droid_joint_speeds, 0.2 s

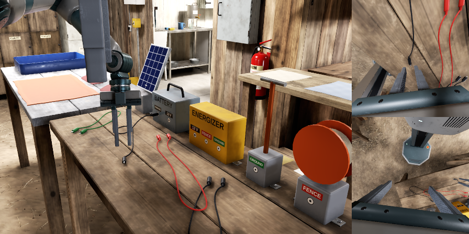R joints 126 26 -94 132 -57 78 -78, 356 -66 417, 0 0 -100, 0 100 0, 128. L joints -48 101 8 124 93 -40 -60, 364 408 70, 0 -34 -94, 100 -2 0, 28. Torso joints 837. Base. Camera 398 -544 505, 14 93 -35, 99 -15 0

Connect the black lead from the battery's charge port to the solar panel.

[0.00, 0.00, 0.00, 0.00, 0.00, 0.00, 0.00, 0.00, -0.34, 0.12, 0.11, -0.08, -0.03, 0.24, 0.00, 0.78, 0.000, 0.000, 0.000, 0.00]
